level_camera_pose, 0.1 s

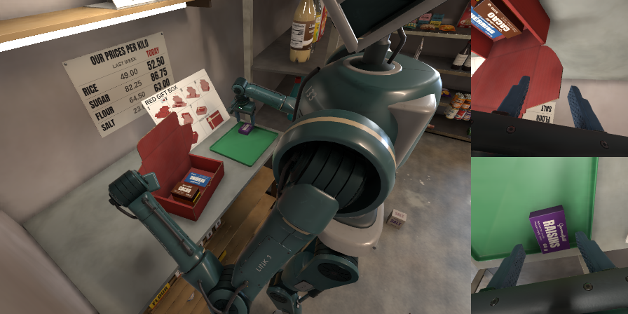R 22 627 991, 11 98 18, -86 0 50, 73. L -306 495 440, -33 71 63, -88 0 -47, 56. Base. Camera 698, -3 66 75, 100 5 0
R505657498511598518414500550073 L423624360467571563412500453056 B500500500

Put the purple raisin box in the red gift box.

R506664499510598518413500550073
